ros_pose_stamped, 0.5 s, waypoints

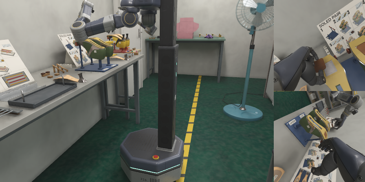R 464 -309 1123, 50 0 -86, 0 100 0, 70, tips 15 4 124, 21 89 125, 4 89 125, -13 90 122, -27 90 109. L 538 64 1106, 0 -12 -99, -100 -1 0, 22, tips 16 -21 106, 17 -72 107, 7 -44 65, -10 -42 57, -22 -41 52. Base. Camera -380 1421 1203, 31 -89 -32, -95 -32 -3
right_pose: {position: {x: 0.4637, y: -0.3086, z: 1.1230}, orientation: {x: -0.001, y: 0.965, z: 0.002, w: 0.261}}
right_gripper: {position: 0.0700}
right_thumb: {thumb_x: 0.0148, thumb_y: 0.0041, thumb_z: 0.1240}
right_index: {index_x: 0.0211, index_y: 0.0891, index_z: 0.1254}
right_middle: {middle_x: 0.0045, middle_y: 0.0890, middle_z: 0.1254}
right_ring: {ring_x: -0.0125, ring_y: 0.0899, ring_z: 0.1219}
right_little: {little_x: -0.0271, little_y: 0.0896, little_z: 0.1090}
left_pose: {position: {x: 0.5382, y: 0.0637, z: 1.1062}, orientation: {x: 0.710, y: -0.701, z: 0.043, w: 0.043}}
left_gripper: {position: 0.0223}
left_thumb: {thumb_x: 0.0162, thumb_y: -0.0210, thumb_z: 0.1063}
left_index: {index_x: 0.0171, index_y: -0.0723, index_z: 0.1073}
left_middle: {middle_x: 0.0066, middle_y: -0.0442, middle_z: 0.0647}
left_ring: {ring_x: -0.0100, ring_y: -0.0422, ring_z: 0.0575}
left_little: {little_x: -0.0216, little_y: -0.0414, little_z: 0.0522}
base: {forward: 0.0000, left: 0.0000, turn_left: 0.000}

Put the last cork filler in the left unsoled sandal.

right_pose: {position: {x: 0.4637, y: -0.3088, z: 1.1229}, orientation: {x: -0.001, y: 0.965, z: 0.002, w: 0.261}}
right_gripper: {position: 0.0704}
right_index: {index_x: 0.0211, index_y: 0.0897, index_z: 0.1253}
right_middle: {middle_x: 0.0045, middle_y: 0.0889, middle_z: 0.1254}
right_ring: {ring_x: -0.0124, ring_y: 0.0905, ring_z: 0.1219}
right_little: {little_x: -0.0275, little_y: 0.0915, little_z: 0.1090}
left_pose: {position: {x: 0.5275, y: 0.0416, z: 1.0951}, orientation: {x: 0.710, y: -0.701, z: 0.042, w: 0.043}}
left_gripper: {position: 0.0178}
left_thumb: {thumb_x: 0.0158, thumb_y: -0.0229, thumb_z: 0.1053}
left_index: {index_x: 0.0170, index_y: -0.0686, index_z: 0.1061}
left_middle: {middle_x: 0.0066, middle_y: -0.0443, middle_z: 0.0647}
left_ring: {ring_x: -0.0103, ring_y: -0.0421, ring_z: 0.0575}
left_little: {little_x: -0.0210, little_y: -0.0408, little_z: 0.0525}
base: {forward: 0.0001, left: 0.0000, turn_left: 0.000}
